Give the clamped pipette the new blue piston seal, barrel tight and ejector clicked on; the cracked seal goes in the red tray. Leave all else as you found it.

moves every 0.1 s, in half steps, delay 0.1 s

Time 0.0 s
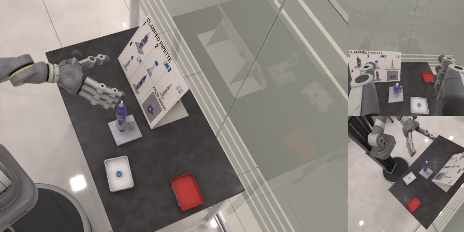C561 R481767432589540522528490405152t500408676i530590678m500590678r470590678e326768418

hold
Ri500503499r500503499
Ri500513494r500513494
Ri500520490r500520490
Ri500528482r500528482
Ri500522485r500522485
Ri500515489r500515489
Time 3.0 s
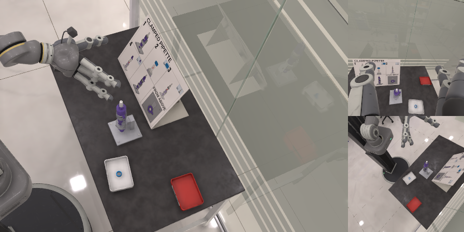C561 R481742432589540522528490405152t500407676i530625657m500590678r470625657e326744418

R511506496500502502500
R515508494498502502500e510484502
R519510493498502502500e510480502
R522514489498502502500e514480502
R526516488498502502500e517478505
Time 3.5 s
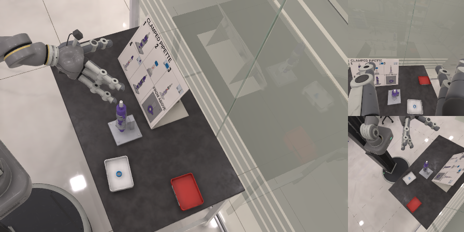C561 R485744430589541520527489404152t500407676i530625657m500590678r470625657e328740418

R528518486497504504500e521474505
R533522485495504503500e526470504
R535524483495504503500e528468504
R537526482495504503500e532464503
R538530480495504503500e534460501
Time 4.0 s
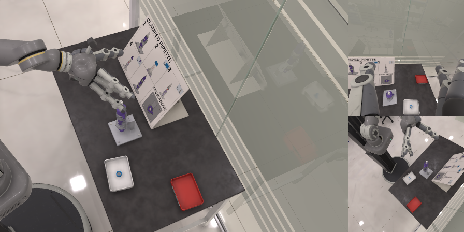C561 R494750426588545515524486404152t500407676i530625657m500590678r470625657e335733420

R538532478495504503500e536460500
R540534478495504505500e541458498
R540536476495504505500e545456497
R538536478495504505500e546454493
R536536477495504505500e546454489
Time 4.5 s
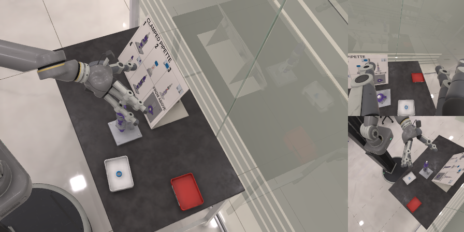C561 R505760420586549510521483404152t500407676i530625657m500590678r470625657e346721419

R536538477495504505500e551454488
R534538477495504503500e549454483
R532538477497502504500e552452478
R528536478497502506500e555452474
R527534480497502506500e553454470
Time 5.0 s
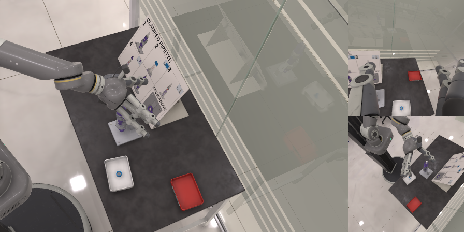C561 R515771414584554505519480404152t500407676i530625657m500590678r470625657e360708415

R525532484497502504500e554456466
R523528485497502504500e553456462
R520524487499502504500e553458458
R518522489502502502500
R516518490504504503500
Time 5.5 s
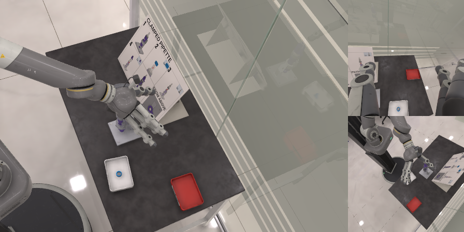C561 R521779409582557502518478404152t500407676i530625657m500590678r470625657e375695405

R513516494508506503500e543472456
R510514504514508504500e548464439
R506510501519512505500e544468438
R501508504525516506500e540474437
R494508513531520509500e537476435
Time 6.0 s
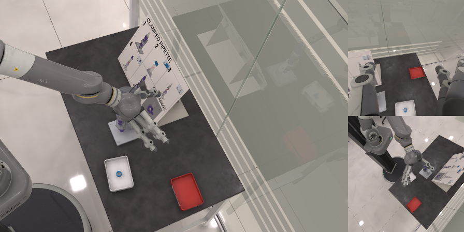C561 R524783409580560503510491401152t500407676i530625657m500590678r470625657e388686390

R487506518539524512500e532480436
R483504520542526515500e526484439
R478502523540526516500e521486445
R474498526538526516500e516488450
R471496528538524516500e511492453
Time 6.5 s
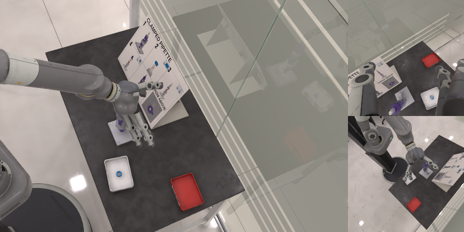C561 R520784415574567507484528405152t500407676i530625657m500590678r470625657e396681374

R471494528536522518500e507494455
R470490526534520517500
R467488527532518517500
R467486527530516517500
R469484528528516517500
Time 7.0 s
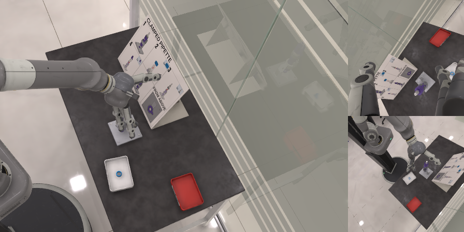C561 R511782423565574517459552425152t500407676i530625657m500590678r470625657e398679362

R470482526526514516500
R470480526522512516500
R472480522520510513500e494498477
R474482522519508511500
R475482520519508511500
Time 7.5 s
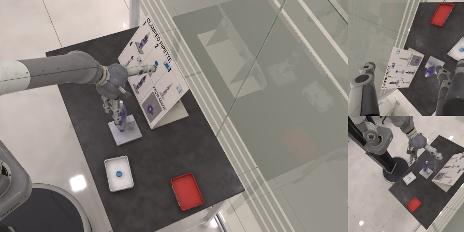C561 R503777430557578526443560444152t500407676i530625657m500590678r470625657e397679354

R477482517517506511500
R482486513513504510500
R484488512509504507500
R488490510507502505500
R491492505506502503500e494500497
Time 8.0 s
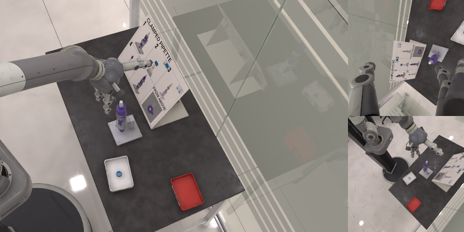C561 R497772434552579533435561455152t500407676i530625657m500590678r470625657e396679349

R496496501
hold
hold
hold
R496506501499504508500t500505500m500495500
R488514500496512515500t500512500m500488500
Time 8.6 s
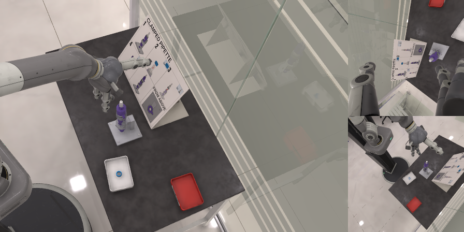C561 R496772435552579534434562457152t500407676i530625657m500590678r470625657e395678348

R480526501492524527500
R469540501488536539500t500510499m500490499
R463550504485546542500t500508499m500489499
R461556506484554538500t500507500m500489500
R459562506488564526500t500507500m500488500
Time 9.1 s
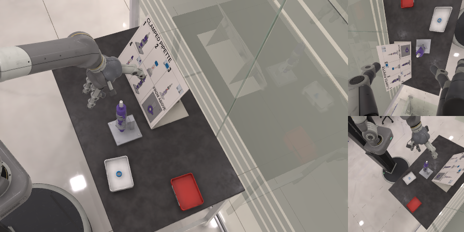C561 R489781434534593515411537474129t500422676i530625657m500574678r470625657e398679363

R459566506492572513500t500507500m500487500
R463560504500568498500t500507500m500488500
R471552504506560487500t500508500m500488500
R475546502511554481500t500508499m500488500e474506526
R481540505514546478500t500509500m500488500
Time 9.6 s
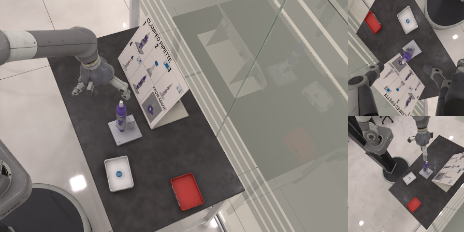C561 R479797435528596494410528533102t500431676i530625657m500556678r470625657e398683380

R483532505518538475500t500509500m500488500
R485530504520536475500t500510500m500495500
R488530502520534475500t500510500m500495500
R489528504522530473500t500510500
R489528506524528473500t500510500
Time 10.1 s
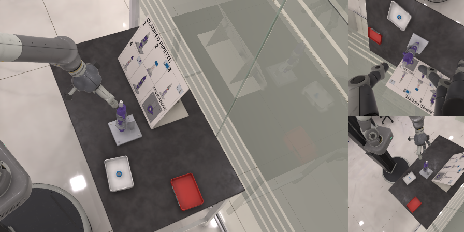C561 R475807437547588495438537569076t500444676i530625657m500543678r470625657e389684385

R489526502524526473500t500506500m500499500
R493522503524522475500t500506499i500498502m500488498r500498502
R493518505524518477500t500503500i500499500m500499500r500499500
R493518503524518477500t500505500m500501500
R494520501524516477500i500501499r500501499
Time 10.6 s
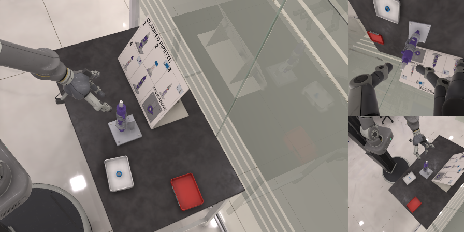C561 R473813438566575500465530589058t500453676i530624658m500535677r470624658e368693399

R493520503523516479500i500505496r500505496
R495518503525514480500i500505496r500505496
R496520501525514480500
R495518503525512480500
R495516503523510483500
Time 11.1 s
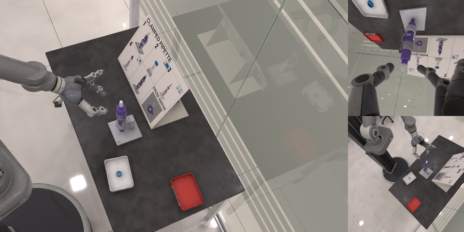C561 R472818439580560505485512598060t500457676i530625657m500540678r470625657e340719414

R498512500518508487500
R500508498509504491500
hold
R500500500
hold
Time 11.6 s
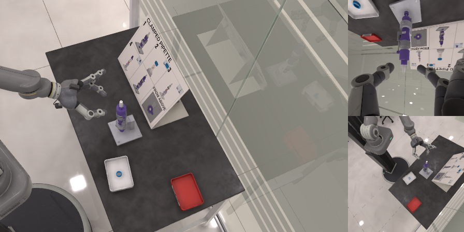C561 R472821440586550508491500600060t500457676i530623658m500540678r470623658e328738417

R502500500
R508506499
R519512497
R537522496
R551530498
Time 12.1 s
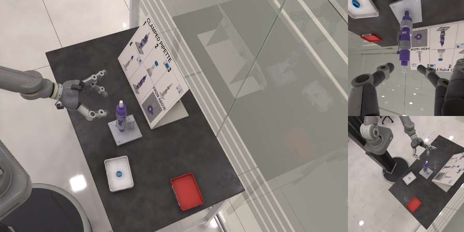C561 R474822439586550508491500600060t500457676i530623658m500540678r470623658e329739419

R557534499
R551530500500500502500
R536522500
R524514500t500504500m500496500
R510506500t500505500
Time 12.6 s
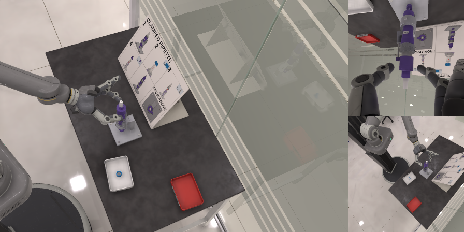C561 R487830439586551507492501600060t500457676i530623658m500540678r470623658e340749432

Rt500505500m500496500
Rt500505500m500496500
Rt500505500m500496500
Rt500505500m500496500
Rt500505500m500496501
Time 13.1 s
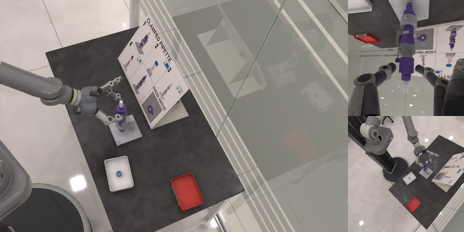C561 R488831439586551507491500600049t500463676i530623658m500534678r470623658e341750433

Rt500505500m500496501
Rt500505500m500495500
Rt500505500m500494500
Rt500505500m500499500
Rt500501500m500498500
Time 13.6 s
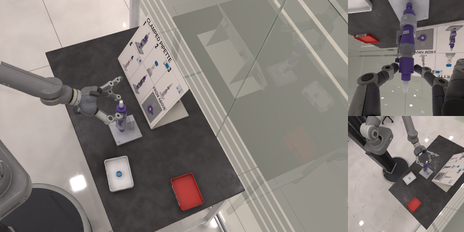C561 R488831439586551507491500600037t500469676i530623658m500530679r470623658e341750433

Rt500509497i500499500m500484495r500499500
Rt500518493i500496503m500469488r500496503
R502498500t500526489i500493506m500459481r500493506
R500486498t500525490i500493505m500461482r500493505
R498468500t500525490i500494504m500461482r500494504
R498446500i500495504r500495504
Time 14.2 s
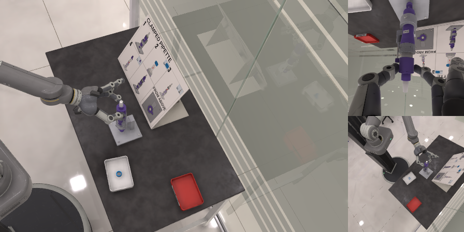C561 R489830439586551507491500600032t500472675i530615666m500527678r470615666e342749432

R500432500i500492505r500492505
R500426500
R500426500
R498434500502502500500i500495502r500495502
R491448503503506505500i500495502r500495502
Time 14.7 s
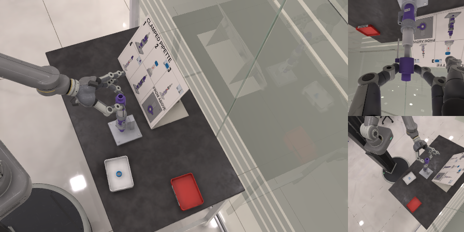C561 R488812439586551507491500600032t500473675i530605672m500527678r470605672e343729424

R477468504508518511500i500495502r500495502
R463490506513528520500i500494503r500494503
R452510511520538525500
R443526515526550528500
R443546527534556528500
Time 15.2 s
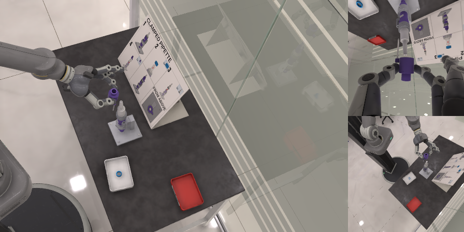C561 R480806440578562497512489599032t500473675i530597675m500527678r470597675e351707409

R451564539545558525500
R462578547553560523500
R472584552560560520500
R481590556564560518500
R487594559566560520500
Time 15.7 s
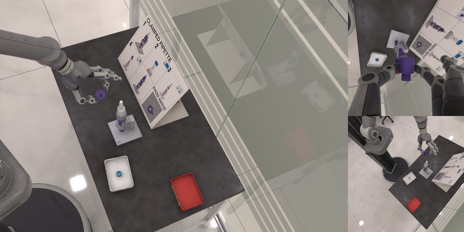C561 R468824451558581492565460565032t500473675i530596676m500527678r470595676e361707415

R492594562566558520500
R497592560564554520500
R498578548552544518500
R500560538540534516500
R499552532536530516500
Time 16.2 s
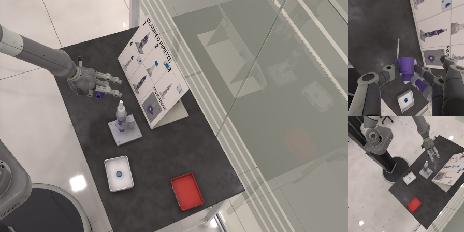C561 R465848467545588513589455497032t500473675i530596676m500527678r470595676e380712425

R501550531534528515500
R501548531532526515500
R501548531530526515500e619510488
R502548529530526517500e613520489
R500542526528524517500
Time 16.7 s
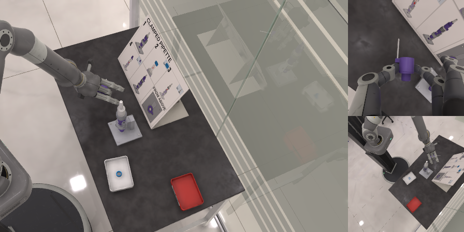C561 R465862477539588528588474461032t500473675i530596676m500527678r470595676e406713425

R499532522522518514500
R500520512513510508500
hold
R498504498502500502500
R498502498
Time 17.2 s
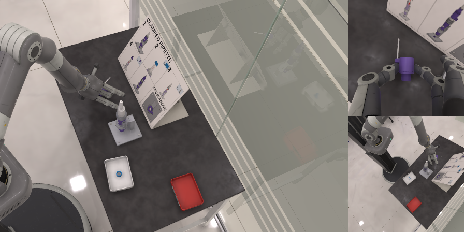C561 R466869482535586537583489446032t500473675i530595676m500527678r470595676e422718424

hold
R500510500
R500524500
R500534500
R500540500
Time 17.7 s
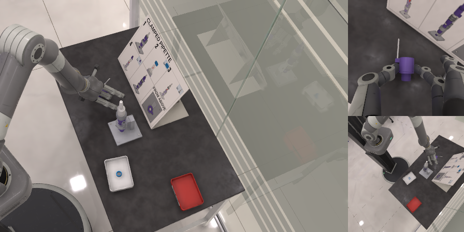C561 R465872482534586537584490446032t500473675i530595676m500527678r470595676e424720424

R500534500
R500522500t500522492i500499500m500464484r500499500
R498510500t500510497m500483495
Rt500499500i500501500m500499500r500501500
Rt500498500i500501500m500501500r500501500
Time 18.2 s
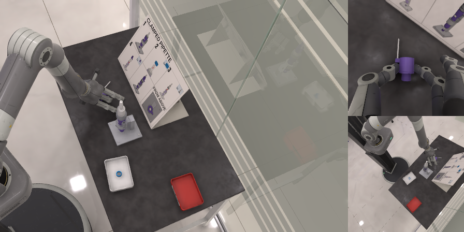C561 R465878482535586537584490446032t500473675i530594676m500528678r470594676e428726427

Rt500496500m500501499
Rt500494501m500502499
Rt500488501i500511494m500506499r500511494
Rt500485502i500517490m500507500r500517490
Rt500483502i500518489r500518489
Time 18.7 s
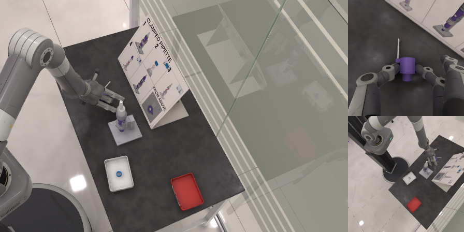C561 R466878482534586537584490446039t500472674i530597675m500533678r470597675e428726426

Rt500484502i500516489m500502500r500516489
Rt500485502i500513490r500513490
R498498500t500483502i500510492m500502500r500510492
R498484500t500484502
R500458500500504500500
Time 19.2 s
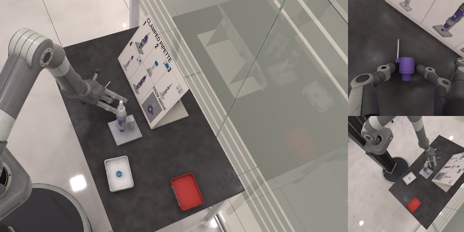C561 R465878482534586537584490446059t500456675i530621660m500538678r470621660e428725426

R498432500501508504500t500503500
R500412498504524513500t500508499i500501499r500501499
R504400499506544525500t500509499
R504402499507556532500t500506500
R505410495507560532500e400460492
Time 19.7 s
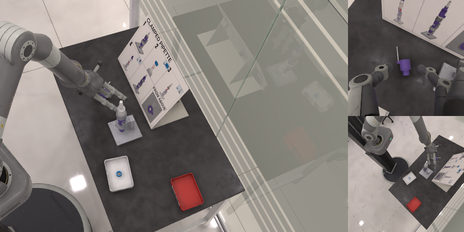C561 R466859481532589534572501431063t500454676i530624657m500540678r470624657e417710419

R508414489507562532500t500502500e419470489
R523420469505570531500e433480491
R529422456505576533500
R535430445501580533500
R542434438499580530500
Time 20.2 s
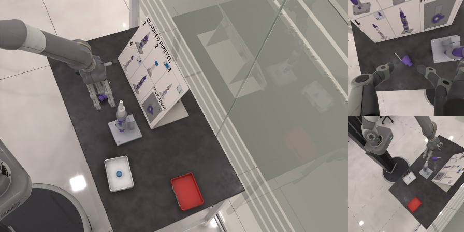C561 R469836475521595524513521403060t500457676i530625657m500540678r470625657e397702416

R545440430498582528500
R548444425496582526500
R551448419494582523500
R552452417490582523500e513520520
R551456421489578519500e518526525
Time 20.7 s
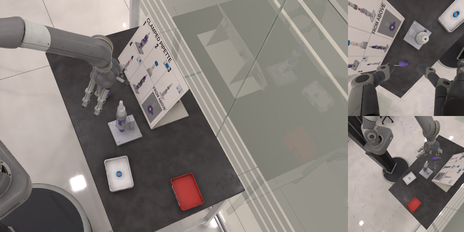C561 R481819455509599511436514424060t500457676i530625657m500540678r470625657e395702415

R545462430490568515500e523522522
R532474448492548511500
R519484467493528505500
R508492485496512501500
hold
